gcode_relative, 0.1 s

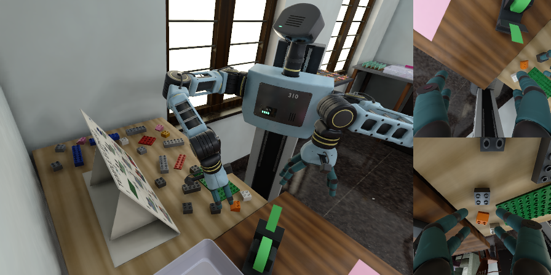R 484 -71 66, -22 27 -94, -79 -61 1, 46, tips 19 -31 131, 19 31 131, -19 30 131, -19 -30 131. L 431 151 190, -1 0 -100, 19 -98 0, 112, tips 19 66 131, 19 -66 131, -19 -66 131, -19 66 131. Base. Camera 1013 76 624, -78 -33 -53, -43 90 8

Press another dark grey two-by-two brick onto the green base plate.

T1 G91 G1 X-0.1 Y0.0 Z-0.4
T2 G91 G1 X-0.2 Y-0.3 Z0.1
